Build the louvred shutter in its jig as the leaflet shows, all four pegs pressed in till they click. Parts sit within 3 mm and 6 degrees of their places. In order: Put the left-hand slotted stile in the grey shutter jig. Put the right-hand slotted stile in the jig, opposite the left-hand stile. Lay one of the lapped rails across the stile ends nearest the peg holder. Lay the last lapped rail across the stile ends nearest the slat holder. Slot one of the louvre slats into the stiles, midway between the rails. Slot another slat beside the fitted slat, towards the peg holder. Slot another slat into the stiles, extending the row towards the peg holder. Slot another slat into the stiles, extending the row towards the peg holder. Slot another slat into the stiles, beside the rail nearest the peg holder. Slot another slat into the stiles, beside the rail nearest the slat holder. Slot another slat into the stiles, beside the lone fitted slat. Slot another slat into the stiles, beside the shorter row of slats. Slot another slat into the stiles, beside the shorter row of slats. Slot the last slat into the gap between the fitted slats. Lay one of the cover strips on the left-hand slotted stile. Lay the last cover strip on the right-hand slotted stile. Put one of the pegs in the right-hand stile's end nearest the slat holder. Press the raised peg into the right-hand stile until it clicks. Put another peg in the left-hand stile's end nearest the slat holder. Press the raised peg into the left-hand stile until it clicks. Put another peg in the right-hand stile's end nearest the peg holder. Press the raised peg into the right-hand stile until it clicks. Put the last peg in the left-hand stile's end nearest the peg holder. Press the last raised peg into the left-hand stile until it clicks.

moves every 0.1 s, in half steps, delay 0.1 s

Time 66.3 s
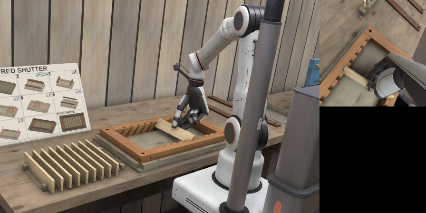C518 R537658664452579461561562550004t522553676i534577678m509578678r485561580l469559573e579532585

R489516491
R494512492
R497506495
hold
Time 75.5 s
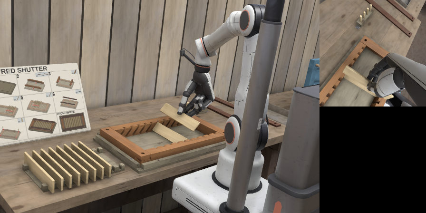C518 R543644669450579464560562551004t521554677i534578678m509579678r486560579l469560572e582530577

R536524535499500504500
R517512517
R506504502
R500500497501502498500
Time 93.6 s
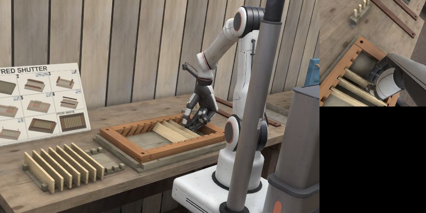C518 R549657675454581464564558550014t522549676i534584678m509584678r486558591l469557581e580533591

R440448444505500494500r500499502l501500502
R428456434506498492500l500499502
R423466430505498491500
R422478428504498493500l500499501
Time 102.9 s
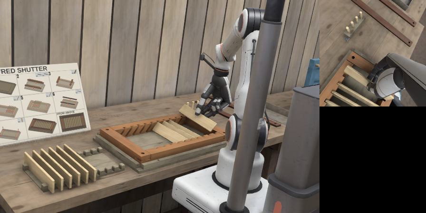C518 R563649687447577464559564549004t522553676i534578678m509578678r486561580l469559572e584535596

R500502494
R496506492
R494510492500500497500
R492512491
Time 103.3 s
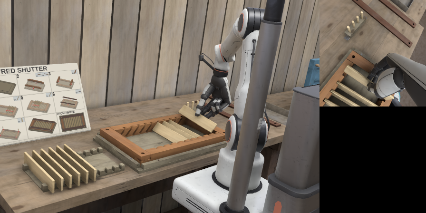C518 R563650686449578464559563551004t522553676i534578678m509578678r486561580l469559572e584534595

R493512489500500500500
R499508489
R501506490
R498506493
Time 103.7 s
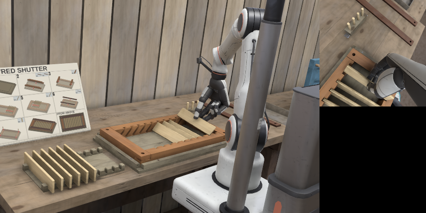C518 R561653684449578463559562551004t522553676i534578678m509578678r486561580l469559572e584534595

R494508492
R492510491498498499500
R489510491500498494500
R488508492503496487500
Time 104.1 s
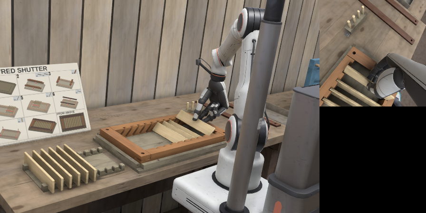C518 R560654683450578463559562551004t522553676i534578678m509578678r486561580l469559572e583534595

R485508490510496479500
R482510487516496475500
R480512486520498473500
R479516485522498471500
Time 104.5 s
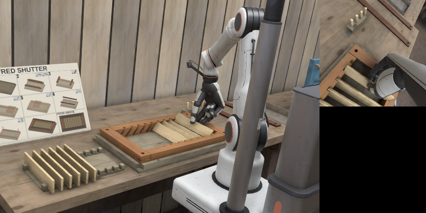C518 R558657681462587467566550557004t522553676i534578678m509578678r486561580l469559572e580533591

R482518484519498477500
R486518486513500488500
R491512489506500492500
R495506496503500497500
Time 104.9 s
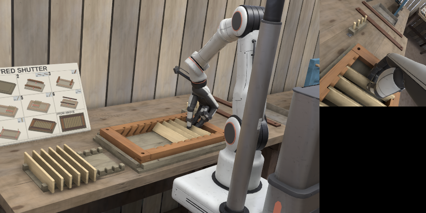C518 R554661679477595480572531563004t522553676i534579678m509578678r486561580l469559572e578532587

Rt500509497m500494496
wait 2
Rt500504499i499497499m500497499
Rt500500501i500501500m500500501
R501502498t500499500m500501500
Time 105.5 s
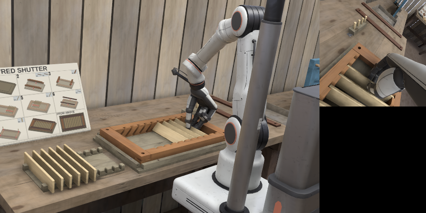C518 R553662679478596481572529563005t522553676i534579678m509579678r486561580l469559572e577532586

Rt500499500i500502500m500502500
Rt500498500i500502500m499502500
Rt500497500i500503500m499503500
Rt500496500i500503500m500503500
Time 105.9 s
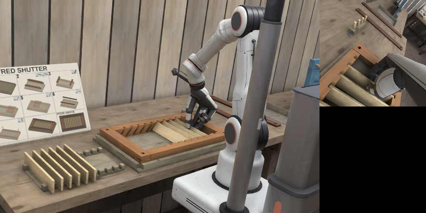C518 R553662679478596481572529563009t522551677i534581678m509581679r486561580l469559572e577532587

hold
Rt500499500i500502500m500502500r500499501l500499501
Rm500502500r500499502l500499502
R503484503t500502500i500499500m500501500
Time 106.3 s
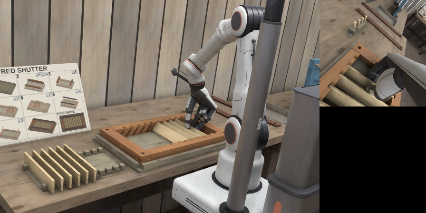C518 R554662679478596481572529563015t522548677i534584678m509584678r486561580l469559572e577532587

R506460505
R494442492r500499503l501500502
R466436463501500498500m500499500r500498506
R442438445r500499505l502497505
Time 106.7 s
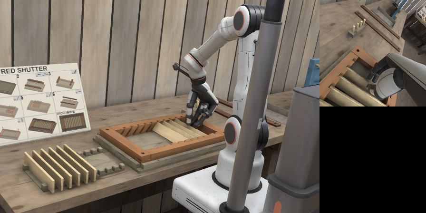C518 R553655678478596481572529563013t522550677i534584678m509585678r486560582l469558574e579531583

R429444435500500497500r499500505l501497505
R429456432r499501504l500499503
R426466430500500500500r500500503l500500502
R424474425r500500503l500500502
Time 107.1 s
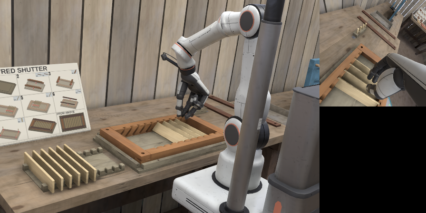C518 R539643665480597483573526563013t522550677i534583678m509584678r486559589l470556580e581529572

R423482424498500499500l501499503
R420490424r500499502
R419496426497498500500l501500503
R418500423497498500500r500499501
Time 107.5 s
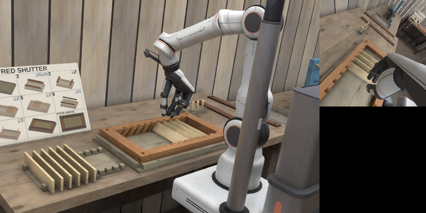C518 R522638649482597485574524563013t522550677i534583678m509584678r486559592l470555583e582529568

R418500423500500500500r500499501
R418500423
R420502424497500500500
R420506424497500500500
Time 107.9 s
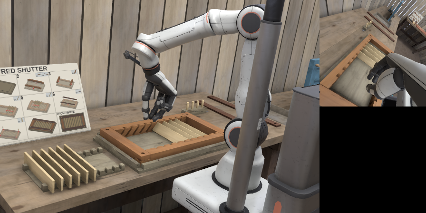C518 R504638633483598486574522563013t522550677i534583678m509584678r486557594l470555585e578529569

R420510424500500500500
R421512423
R420516424500498500500
R421520426
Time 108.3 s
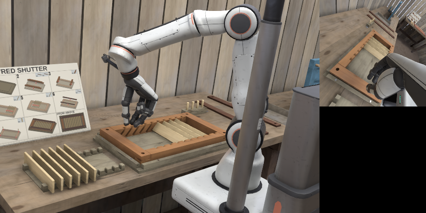C518 R487640616484598487575520563013t522550677i534583678m509584678r486557594l470555585e567531570

R421524426497500500500
R424526428499500502500
R423530427500500500500
R424532428
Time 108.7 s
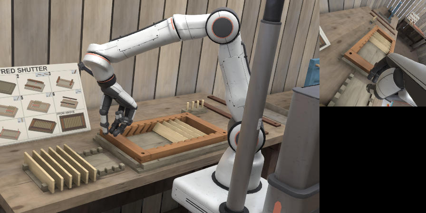C518 R469645600486598488575519564013t522550677i534583678m509584678r486557594l470555585e552536569

R425532431
R437526439499500502500
R450520450
R469512469
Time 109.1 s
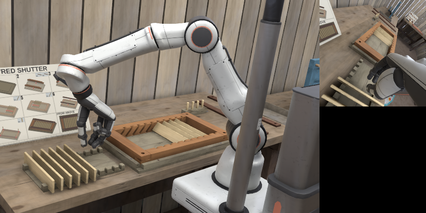C518 R454651585487599489576517563013t522550677i534583678m509584678r486557594l470555585e536544565

hold
R498502499
R502500501
hold
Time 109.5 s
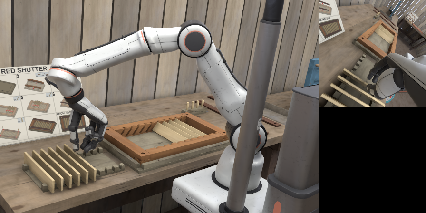C518 R449653581487598489575518563013t522550677i534583678m509584678r486557594l470555585e533546564

hold
hold
R506498502
hold
hold
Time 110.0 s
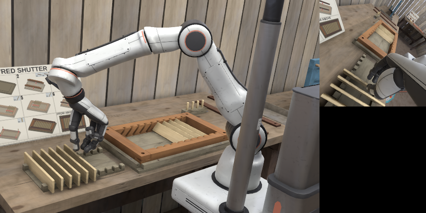C518 R450653581486598488575518563013t522550677i534583678m509584678r486557594l470555585e533546564

hold
R498514499503500500500
R496528499
R497530500
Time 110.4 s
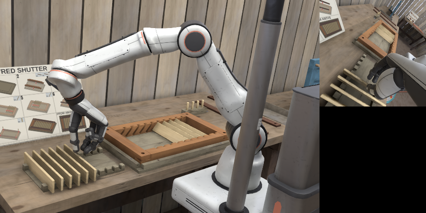C518 R449655581487599489575517564013t522550677i534583678m509584678r486557594l470555585e533546564

R502520501500500500500
R506518502
R505516504
R506512505
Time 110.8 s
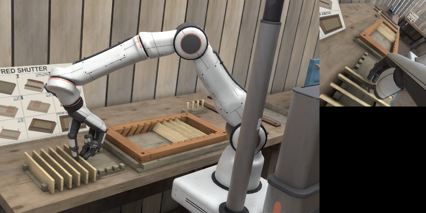C518 R449661581487599489575517564013t522550677i534583678m509584678r486557594l470555585e530548564

R509508505
R507504504
hold
hold
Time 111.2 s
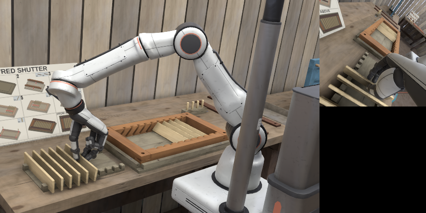C518 R450663582487599489575517564013t522550677i534583678m509584678r486557594l470555585e530548564

Rt499503500i500497500m500496500
Rt499505500i500495500m500494500
Ri500494500m500494499
Rt500505500i500494500m500494499
Rt500502499i499499499m500498499
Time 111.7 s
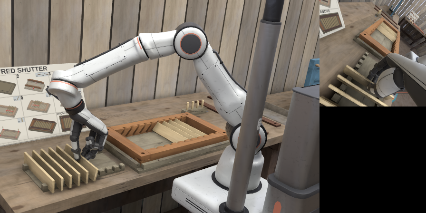C518 R450662582487599489575517564006t521552677i534579678m509579679r486557594l470555585e530548564

Rt501507498i499498499m500497499r500500498l500500498
Rt501511496i499497498m500496498r500500496l501500496
Rt501511496i499495498m500495497r500500496
Rt501511496m499494497r500500496l501501496
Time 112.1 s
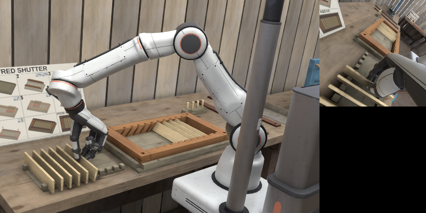C518 R450663582487599489575517564004t521553677i534579678m509578679r486557592l470555583e530548564

Rt501511497r500500496l501501496
R503494500r500501496
R506474502r500501496l500501497
R512454510r500501496l500501497
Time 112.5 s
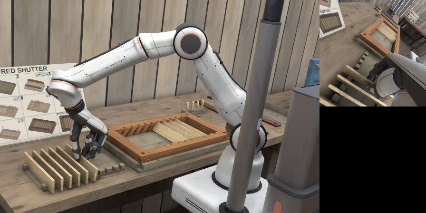C518 R450662582487599489575517564004t521553677i534578678m509578678r486557586l471556578e530548564

R532452530497500503500
R552458547496500505500r499501496l500501497
R569458561495500506500
R576458565496500507500
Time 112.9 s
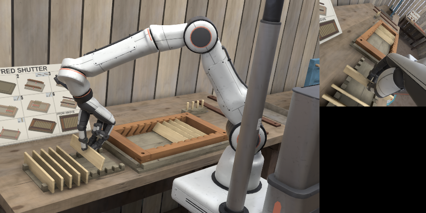C518 R456653588485598488575520563004t521554677i534578678m508578678r486558582l470558575e540542567

R577460567496502507500r500502499l500501499
R577460567495502506500
R578460569496502505500
R577462567498500506500r499502499
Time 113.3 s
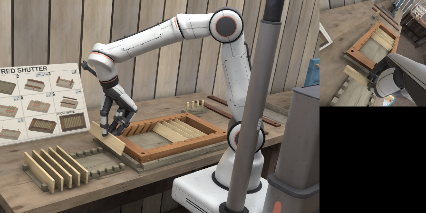C518 R472644602478596483574528562004t521554677i534578678m508578678r486560580l469559573e559533570

R580466570496500507500
R580472570495502506500
R580476573496502505500
R578480572496500505500
